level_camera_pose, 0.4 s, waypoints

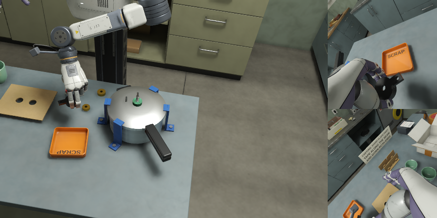R -450 622 1005, 50 58 -65, -87 33 -37, 96, tips 15 -12 123, 21 106 124, 4 106 125, -13 107 122, -28 104 102. L -244 876 858, 0 100 0, -41 0 91, 43, tips 15 -17 124, 24 -75 125, 6 -75 125, -10 -42 56, -22 -42 51. Camera 1777, 7 72 69, 100 -9 0
R388655501550558435413533463096t500500500i500500500m500500500r500500500l500500500 L439719465500600500459500591043t500500500i500500500m500500500r500500500l500500500

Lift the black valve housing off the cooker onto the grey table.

L431732465500600500448500586028t501483497i499509499m500508498r500501501l501500500
